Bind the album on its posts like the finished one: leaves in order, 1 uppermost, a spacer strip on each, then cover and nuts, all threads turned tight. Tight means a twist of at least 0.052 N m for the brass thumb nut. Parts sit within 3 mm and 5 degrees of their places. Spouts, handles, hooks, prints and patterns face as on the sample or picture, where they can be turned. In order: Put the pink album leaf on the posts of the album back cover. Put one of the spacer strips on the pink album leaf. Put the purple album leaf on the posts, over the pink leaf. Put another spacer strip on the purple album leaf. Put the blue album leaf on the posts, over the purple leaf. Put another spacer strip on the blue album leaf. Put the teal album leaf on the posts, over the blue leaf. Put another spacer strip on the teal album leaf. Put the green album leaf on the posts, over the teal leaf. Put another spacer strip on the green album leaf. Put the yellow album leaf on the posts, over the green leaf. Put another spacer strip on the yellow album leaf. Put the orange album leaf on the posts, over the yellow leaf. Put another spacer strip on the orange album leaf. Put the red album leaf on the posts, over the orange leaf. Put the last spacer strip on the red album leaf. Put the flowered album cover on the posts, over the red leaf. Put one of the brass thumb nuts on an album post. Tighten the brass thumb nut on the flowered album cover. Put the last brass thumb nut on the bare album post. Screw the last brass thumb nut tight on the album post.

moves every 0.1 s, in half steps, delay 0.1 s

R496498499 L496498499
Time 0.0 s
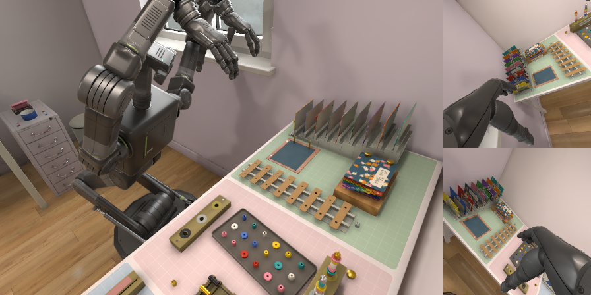C537 R494564427500600500589500454096t515488623i521606624m504606625r487607622l472604602e432556383 L516575500500600500411500546096t515512623i521394624m504394625r487393622l472396602e468572569

Rm500498500
Ri498500500m500481499r500489501l500498501
Ri496500500m500456485r500458494l502476507
Ri495500500m502445462r502437467l506446496
Rm502460457r503450448l507440468
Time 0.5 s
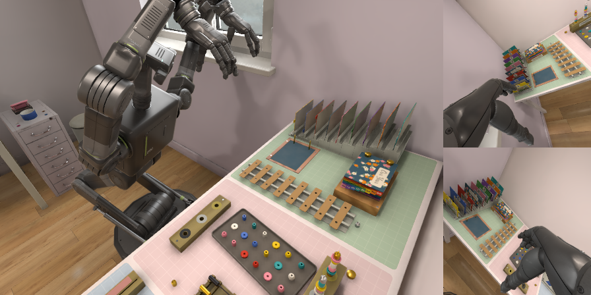C537 R494564427500600500589500454085t515488623i518605624m504571617r487576620l473588608e432556383 L516575500500600500411500546096t515512623i521394624m504394625r487393622l472396602e468572569

Ri498500500m502483470l505463455
Rl501489465
Rm500499494l500500486
Rm500500495r500501495l500501494
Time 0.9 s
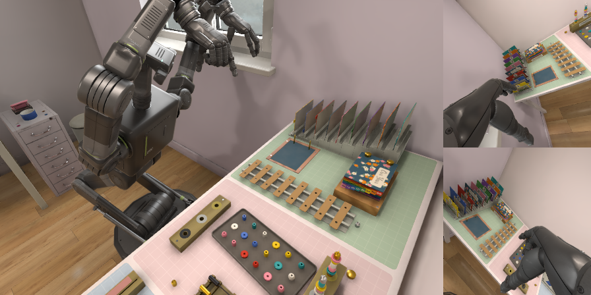C537 R494564427500600500589500454071t515488623i515605624m506543579r490539571l478538564e432556383 L516575500500600500411500546096t515512623i521394624m504394625r487393622l472396602e468572569

L498498500
R499500498r500500498
Rr500500499e501496496 Le501496504
L499498498
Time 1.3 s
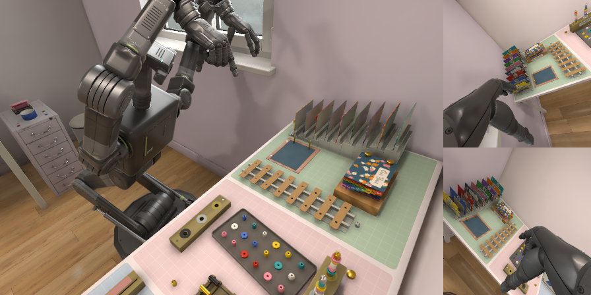C537 R494564427500600500589500454071t515488623i515606624m506543574r490540567l479539560e432556383 L516575500500600500411500546096t515512623i521394624m504394625r487393622l472396602e468572569

Re498488493 Le498488508
Re498486491 Le498488510
R498498500e494482492 L498498500e497484514
Re496482491 Le497484512
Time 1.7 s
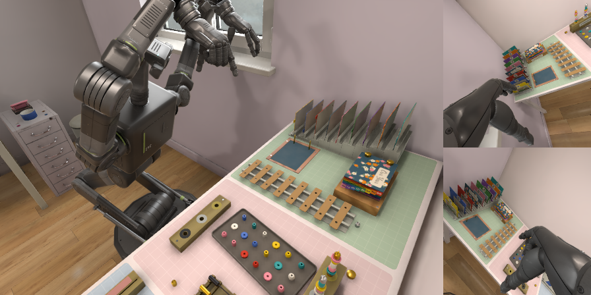C537 R494564427500600500589500454071t515488623i515606624m506543574r490540566l479539560e432554382 L516575500500600500411500546096t515512623i521394624m504394625r487393622l472396602e467570571

Re496480491 Le497482512
R499500498e494478490 Le497478514
Re494476490 Le496478516
Re492474490 Le496474516
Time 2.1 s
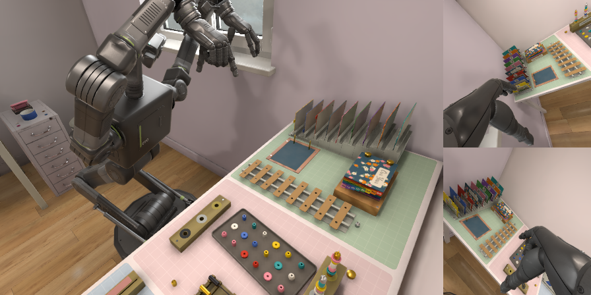C537 R494564427500600500589500454071t515488623i515606624m506543574r490540566l479539560e430550380 L516575500500600500411500546096t515512623i521394624m504394625r487393622l472396602e466566573

Re494472490 Le496474516
Re492472490 Le496472516
Re492470492 Le496470516
Re492468492 Le496468516
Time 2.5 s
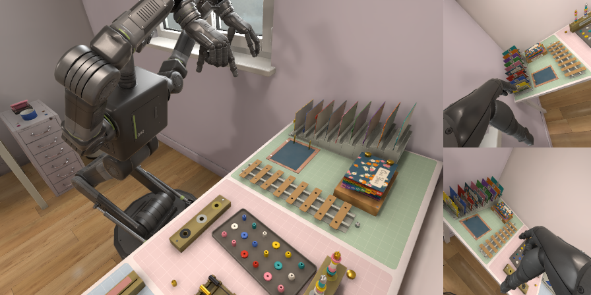C537 R494564427500600500589500454071t515488623i515606624m506543574r490540566l479539560e429544378 L516575500500600500411500546096t515512623i521394624m504394625r487393622l472396602e465561576

Re491466494 Le496466516
Re491466494 Le496466516
Re491466494 Le497466514
Re493466494 Le497466514
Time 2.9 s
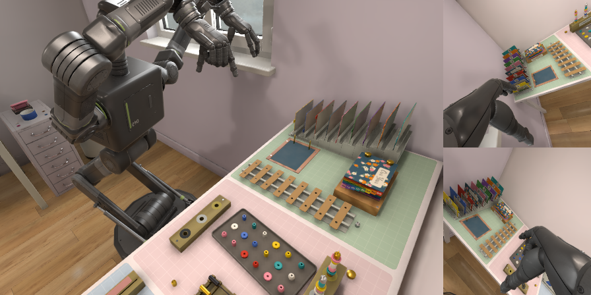C537 R494564427500600500589500454071t515488623i515606624m506543574r490540566l479539560e427538376 L516575500500600500411500546096t515512623i521394624m504394625r487393622l472396602e464554579

Re493466496 Le497466514
Re495466497 Le497466512
R496500499e495468497 Le498466510
Re497468497 Le498466510
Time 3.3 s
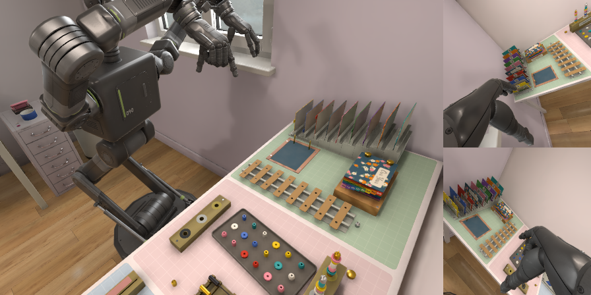C537 R494564427500600500589500454071t515488623i515606624m506543574r490540566l479539560e425531375 L516575500500600500411500546096t515512623i521394624m504394625r487393622l472396602e463546581

Re497468497 Le498466510
Re498468500 Le498466508
Re498470500 Le500468508
R498498500e498470500 Le500470506
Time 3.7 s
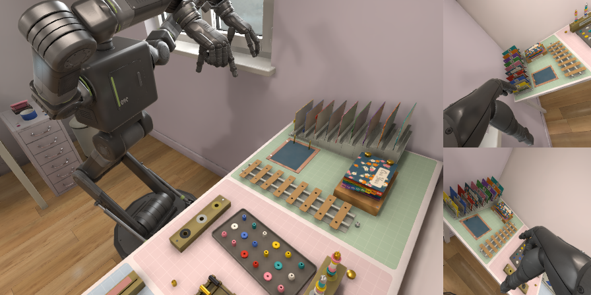C537 R494564427500600500589500454071t515488623i515606624m506543574r490540566l479539560e424524375 L516575500500600500411500546096t515512623i521394624m504394625r487393622l472396602e463539583

Re500472500 Le500470506
Re500472498 Le500470506
Re500470498 Le502468507
Re502468499 Le503466505
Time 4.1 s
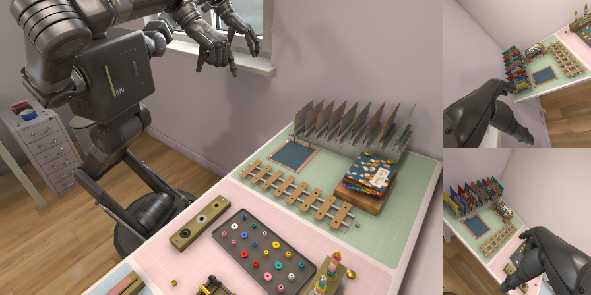C537 R494564427500600500589500454071t515488623i515606624m506543574r490540566l479539560e424519374 L516575500500600500411500546096t515512623i521394624m504394625r487393622l472396602e463533584

Re502470499 L497498497e503466505
R499498498e502472499 L496498499e503468503
Re504472499 Le503468503
Re504470499 Le505468503
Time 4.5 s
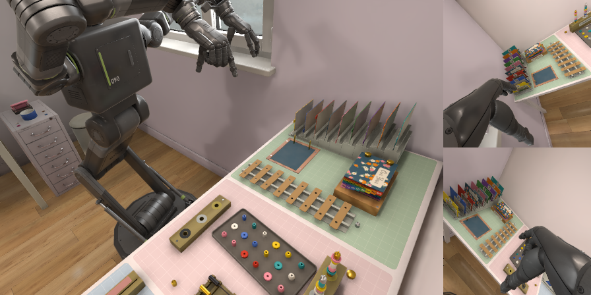C537 R494564427500600500589500454071t515488623i515606624m506543574r490540566l479539560e425513374 L516575500500600500411500546096t515512623i521394624m504394625r487393622l472396602e464525585

Re506470500 Le508466502
R498498500e506472500 Le508468502
Re506476500 Le506474501
Re506482501 Le506480501
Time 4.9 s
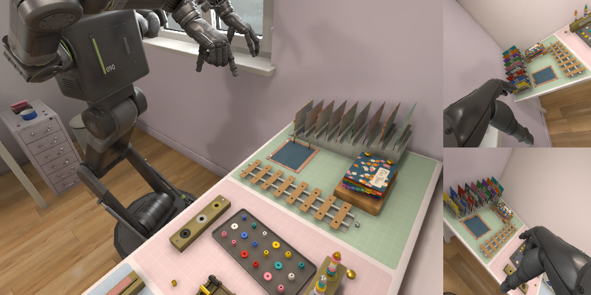C537 R494564427500600500589500454071t515488623i515606624m506543574r490540566l479539560e426507374 L516575501500600500411500546096t515512623i521394624m504394625r487393622l472396602e465518585

Re504484499 L499496498e504482499
R496496499e504484501 Le504484499
Re504486499 Le504486501
Re504488499 Le504488501
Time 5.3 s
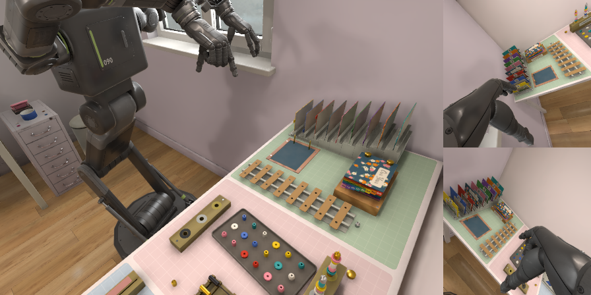C537 R494564427500600500589500454071t515488623i515606624m506543574r490540566l479539560e427503374 L516575500500600500411500546096t515512623i521394624m504394625r487393622l472396602e466514585

hold
Re504492501 Le502494500
L496496499
hold
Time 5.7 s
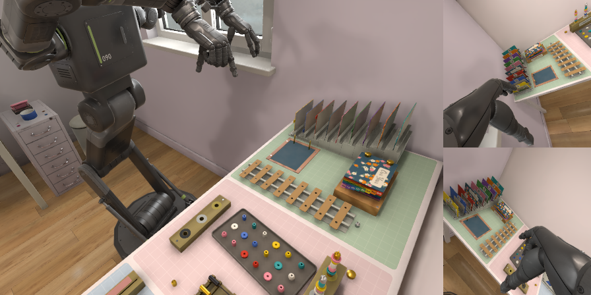C537 R494564427500600500589500454071t515488623i515606624m506543574r490540566l479539560e427502373 L516575500500600500411500546096t515512623i521394624m504394625r487393622l472396602e467512585

hold
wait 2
R496498499502500500500
R494502507510502501500
R491510520522504503500e502510492
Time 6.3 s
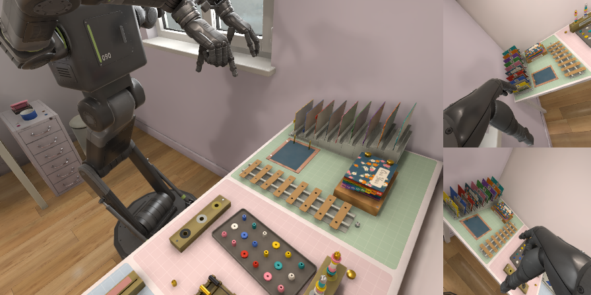C537 R494564427500600500589501454071t515488623i515606624m506543574r490540566l479539560e427501373 L516575500500600500411500546096t515512623i521394624m504394625r487393622l472396602e467512585

R487516534534508505500e502518486
R482518547548512508500e501526482
R477518558561516511500e496538474
R475510566572522516500e493546469
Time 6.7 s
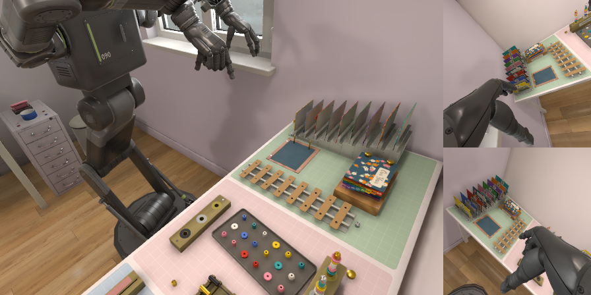C537 R492567434497597522586514451071t515488623i515606624m506543574r490540566l479539560e427505370 L516575500500600500411500546096t515512623i521394624m504394625r487393622l472396602e467511585

R473498576583530521500e490554465
R474482578594536528500e487564462
R477464575603542532500e482574458
R484444562611550541500e474578456
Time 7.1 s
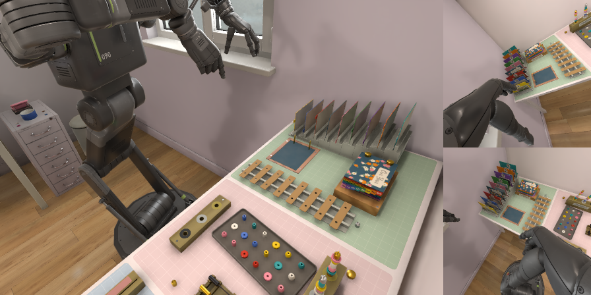C537 R487567451494570571571553454071t515488623i515606624m506543574r490540566l479539560e426515364 L516575500500600500411500546096t515512623i521394624m504394625r487393622l472396602e467511585

R494424540617556550500e466580456
R509412513623558560500e462584462
R524404479629562568500
R538408441632564573500
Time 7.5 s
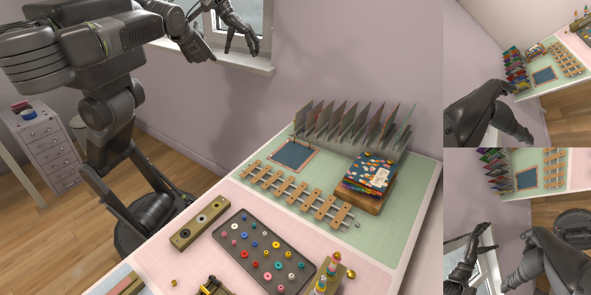C537 R487551461516500599534594495071t515488623i515606624m506543574r490540566l479539560e420531355 L516575500500600500411500546096t515512623i521394624m504394625r487393622l472396602e467511585

R546422400635564578500
R551446364638564581500
R550478335640562581500
R543512315639560579500
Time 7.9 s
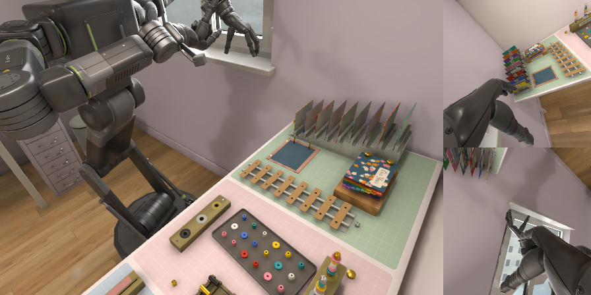C537 R498533442570449550500570571071t515488623i515606624m506543574r490540566l479539560e407547348 L516575500500600500411500546096t515512623i521394624m504394625r487393622l472396602e467511585

R527548303640560575500e415566487
R507578302635562569500e414554490
R483604306633564563500e413546494
R461624319626566557500e414536497
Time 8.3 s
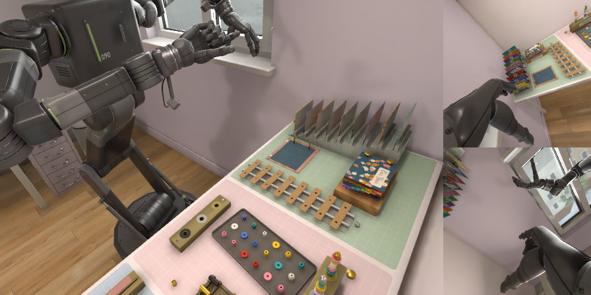C537 R506542401596485476522486597071t515488623i515606624m506543574r490540566l479539560e391559345 L516575500500600500411500546096t515512623i521394624m504394625r487393622l472396602e467511585

R438634338617570550500e418524498
R419636358607572544500e423516501
R402636380597572539500
R395626403586572534500
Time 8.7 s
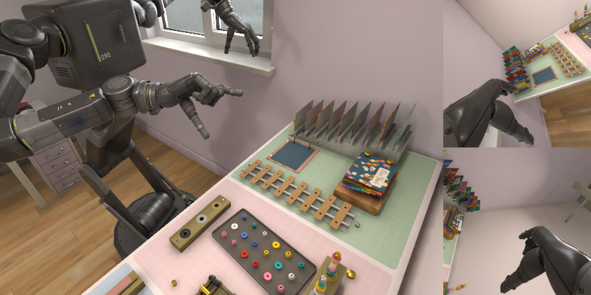C537 R495571367570551451571443541071t515488623i515606624m506543574r490540566l479539560e374565344 L515575500500600500411500546096t515512623i521394624m504394625r487393622l472396602e467512585

R392610423573568531500
R392598439561564528500
R396580455549558525500
R405566468540554522500
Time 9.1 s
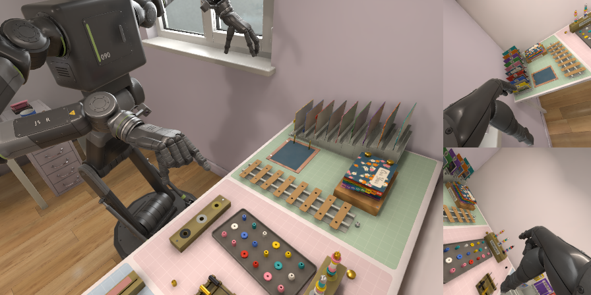C537 R472595351534587464586456475071t515488623i515606624m506543574r490540566l479539560e361564345 L515575500500600500411500546096t515512623i521394624m504394625r487393622l472396602e467511585

R419550477530546520500
R434538483523536516500e479496503
R451526490517526513500e483496502
R468516494510516509500e489500501
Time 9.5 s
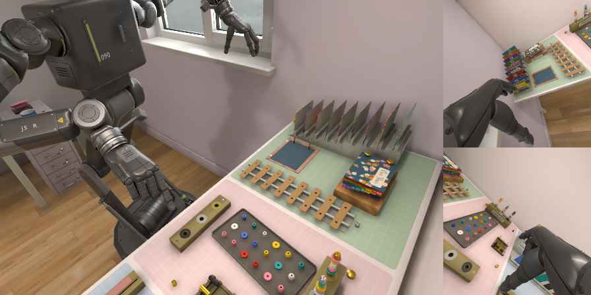C537 R455607346512597478577477440071t515488623i515606624m506543574r490540566l479539560e355562345 L515575500500600500411500546096t515512623i521394624m504394625r487393622l472396602e467511585

R486506497
hold
R500498500500502500500
hold
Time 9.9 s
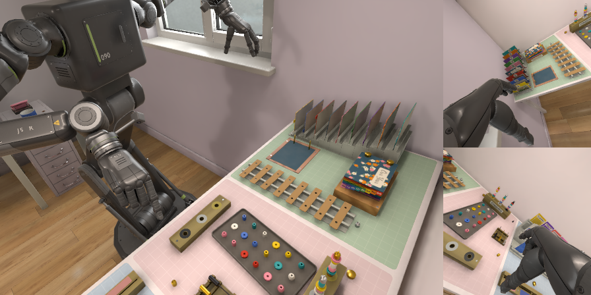C537 R450610345507598482573483434071t515488623i515606624m506543574r490540566l479539560e353562345 L515575500500600500411500546096t515512623i521394624m504394625r487393622l472396602e467512585

R500498500500500500500
hold
Le507530506
Le510552511
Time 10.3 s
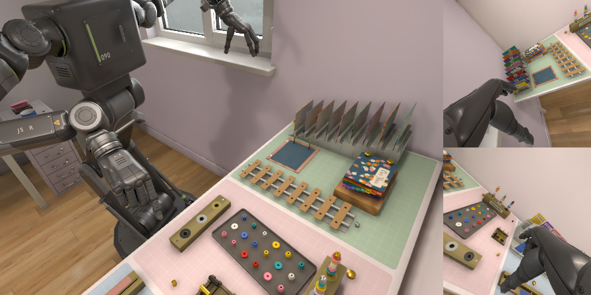C537 R450609345507598482573483433071t515488623i515606624m506543574r490540566l479539560e353562345 L515575500500600500411500546096t515512623i521394624m504394625r487393622l472396602e467511585

Le510558511
Le509550504
Le505538505
R500500500 Le503532505
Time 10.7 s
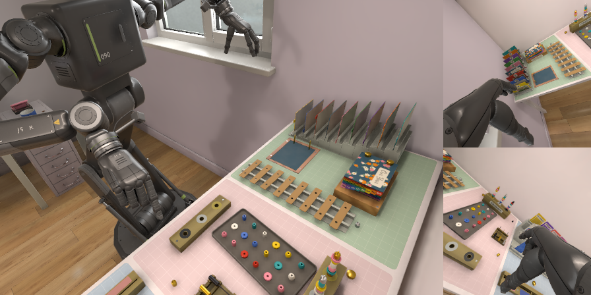C537 R450609345507598482573483433071t515488623i515606624m506543574r490540566l479539560e353561345 L515575500500600500411500546096t515512623i521394624m504394625r487393622l472396602e469522587

Le504526501
Le504522501
Le504520501
hold
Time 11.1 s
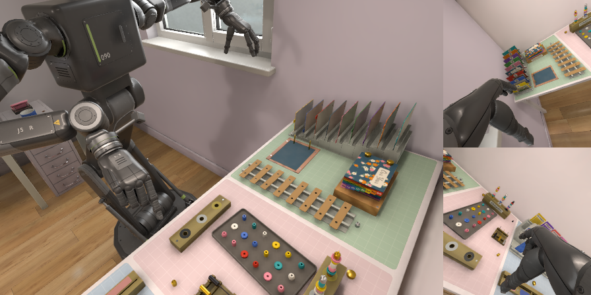C537 R450609345507598482573483433071t515488623i515606624m506543574r490540566l479539560e354562345 L515575500500600500411500546096t515512623i521394624m504394625r487393622l472396602e469527587

Le504516499
hold
L500500500e501512502
Le502510500
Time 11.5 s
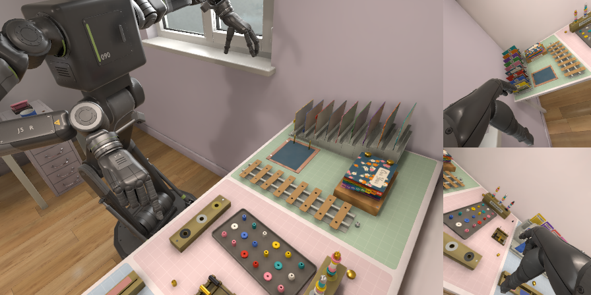C537 R450609345507598482573483433071t515488623i515606624m506543574r490540566l479539560e354561345 L515575500500600500411500546096t515512623i521394624m504394625r487393622l472396602e470530587

hold
hold
hold
Rt500504501i500496501 L490514481496502501500t500496501i500504501m500504500r500505500l500503502
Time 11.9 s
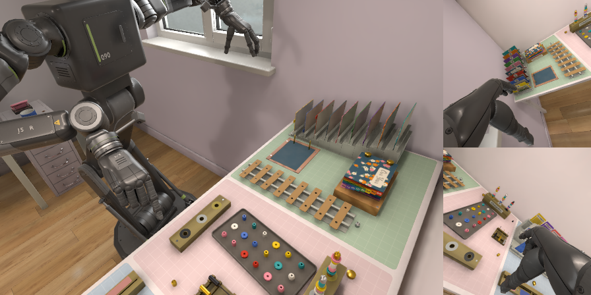C537 R450609345507598482573483433071t515488623i515606624m506543574r490540566l479539560e354562345 L515575500500600500411500546096t515512623i521394624m504394625r487393622l472396602e470532587

Rt500510501i500491501 L479530462492504500500t500490501i500510501m500510500r500510500l500507504
Rt500511501i500489501 L465548442487508501500t500489501i500512501m500512500r500512500l500509504e521476481
Rt500513500i500487500 L459558428483508502500t500487500i500512500m500512500r500512500l501509504e532460471
Rt500512500i500487500 L456562421481510501500t500488500i500511500m500512500r500512500l501508503e545452454
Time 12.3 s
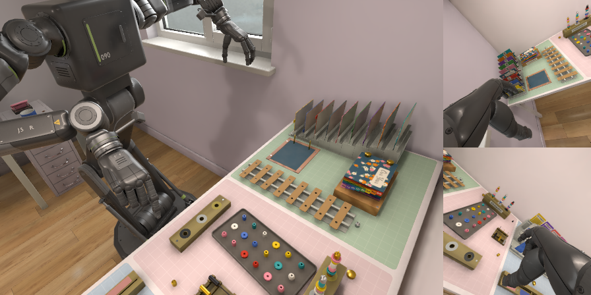C537 R450609345507598482573483433055t515498624i515595625m506543574r490540566l479539560e354562345 L511582492499600494413503549081t515501624i521406626m504405625r488405622l472404607e473530585

Rt500512500i500487500 L455568418481510501500t500488500i500511500m500512500r500512500l500509502e558452434
Rt500513500i500487500 L453568418481510501500t500487500i500511500m500512500r500512500l500512501e566460418
Rt500512500i500487500 L453570418481510503500t500488500i500511500m500512500r500512500l500513500e570476404
Rt500510500i500488500 L451570417481510503500t500490500i500511500m500512500r500511500l500512500e571498398
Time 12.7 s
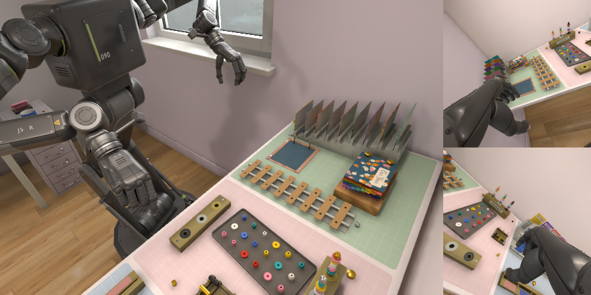C537 R450610345507598482573483433031t515514624i515577625m506543574r490540566l479539560e354561345 L502595475498598481416508554050t515486624i521421626m504420625r488420622l473418609e484520573

Rt500509500i500489500 L453568418479510503500t500493500i500506500m500505500r500505500l500505500e569494375
Rt500509500i500496500 L458562423481508501500t500498500i500504500m500504500r500504500l500504500e561476342
Rt500508500i500496500 L460556430483508502500t500501500i500501500m500501500e545456313
Rt501507498i501491498m500500499r500500499l500500499 L471536451487506503500t500496499i500505499m500503499e522466355
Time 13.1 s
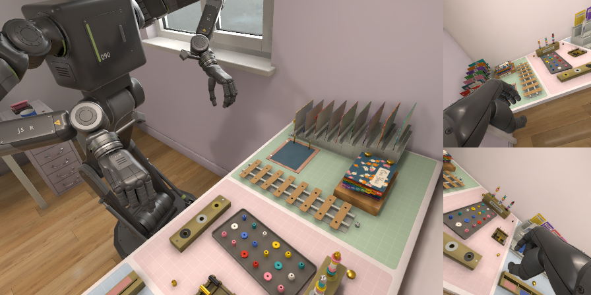C537 R450610345507598482573483433014t515526625i516567625m506543574r490540566l479539560e354562345 L493609458494595470420514558034t515478625i521429626m504429625r488429622l472427609e498517547

Rt499500500i499500500m500501500r500501500l501500500 L487514478t500499500i500501500m500501500e506484429
Rt500504499i500497499m500501500 Lt500497500i500502500m500501500
Rt501515496i502487496m500500498r500500498l500500498 Lt500500501i500498500
Rt500499500i500501500m500499500r500499500l499500500 Li500499500
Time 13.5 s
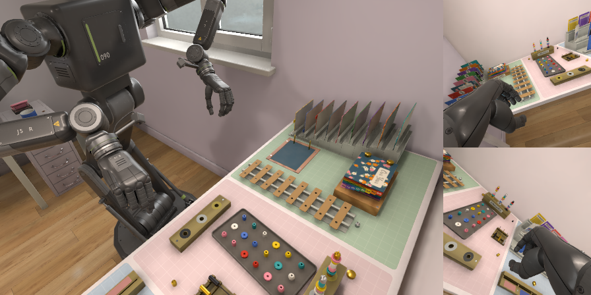C537 R450610345507598482573483433007t515531624i516562624m506544574r490541566l479539560e354561345 L490612453493594466421516559030t515476624i521431625m504430625r488430622l472428609e501513529

Rt500506499i500495499m500499499r500500499l500500499
Rt499492503i498509503m500500502r500500501l500500501 Lt500500499
hold
hold
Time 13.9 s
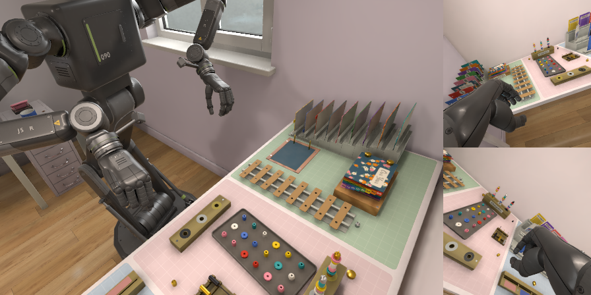C537 R450610345507598482573483433003t515533624i516560625m506543574r490540565l478539559e354561345 L490612454493594466421516559031t515476624i521430625m504430625r488430622l472428609e501513529

R500496502 L499496504
Rt500499500
hold
R499496504
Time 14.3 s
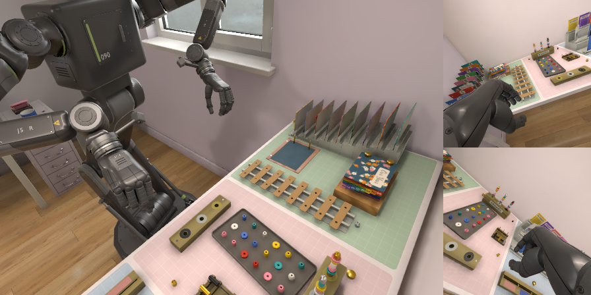C537 R450609345507598482573483433009t515530625i515564626m506544575r490540566l478539559e354561345 L490612454493594466421516559031t515476624i521430625m504430625r488430622l472428609e501512529

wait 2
L512490519502498499500e494496532
L525480541509496498500e486492571
L537470567513492499500e473474590
L545462582515492498500e459448578
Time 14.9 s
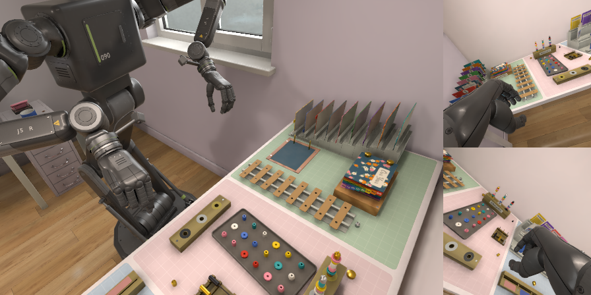C537 R450610345507598482573483433009t515530625i515564626m506544575r490540566l478539559e354562345 L493611457494595468420514559031t515476624i521430625m504430625r488430622l472428609e499512535

R500498502 L552460589517490498500e450436576
L555458590519490497500e443436570
L552460588519490499500e442434551
L549462583517492498500e442430525
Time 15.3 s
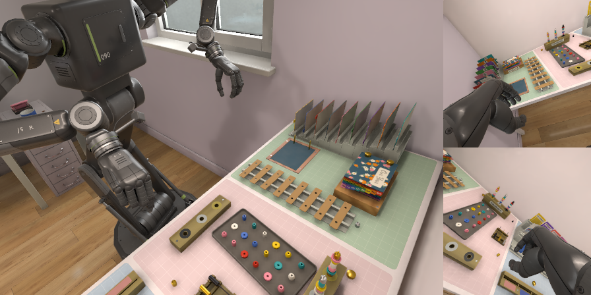C537 R450609345507598482573483433009t515530625i515564626m506544575r490540566l478539559e354561345 L502603475497598478417509554031t515476624i521430625m504431625r488430622l472428609e490501551

L542468569515494498500e452440510
L531478549511494499500e467460506
L516488527506496500500e483480502
Le494492500
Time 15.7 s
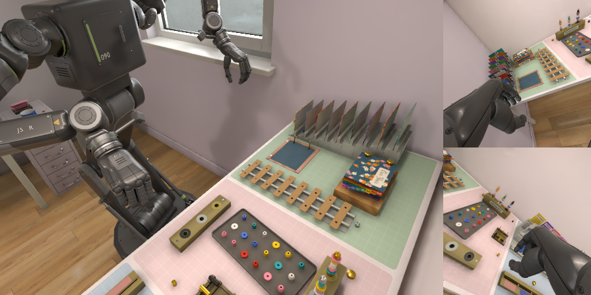C537 R450609345507598482573483433009t515530625i515564626m506544575r490540566l478539559e354561345 L510597489498599488414505551031t515476624i521430625m504431625r488430622l472428609e480490556

L501498502
hold
hold
Le502508509
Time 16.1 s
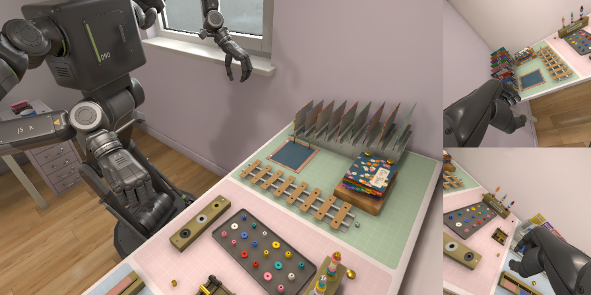C537 R450609345507598482573483433009t515530625i515564626m506544575r490540566l478539559e354561345 L511597490498599489414504550031t515476624i521430625m504431625r488430622l472428609e479489556

L500500500e501522527
Le500536541
Le498544549
Le497550551
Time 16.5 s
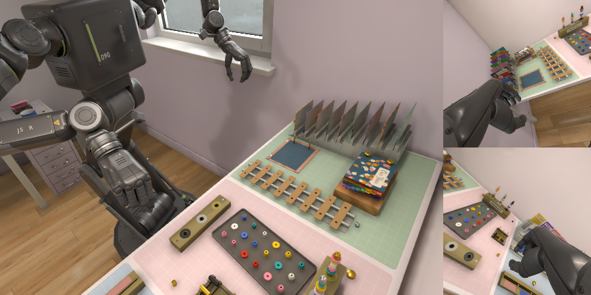C537 R450609345507598482573483433009t515530625i515564626m506544575r490540566l478539559e354561345 L511597490498599489414504550031t515476624i521430625m504431625r488430622l472428609e479493561

Le495554550
L502500509500498498500e491558551
L510508527499492496500e482556553
L520514552498484493500e470558562
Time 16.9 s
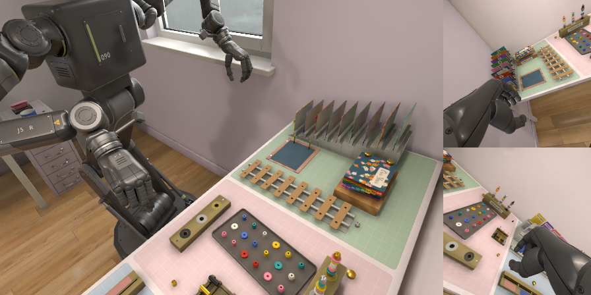C537 R450609345507598482573483433009t515530625i515564626m506544575r490540566l478539559e354562345 L512597491499599489413505550031t515476624i521430625m504431625r488430622l472428609e478503571

L528524577497474489500e455568573
L531530590495470486500e444570573
L529538590493468486500e451552556
L515536562492476490500e466542535
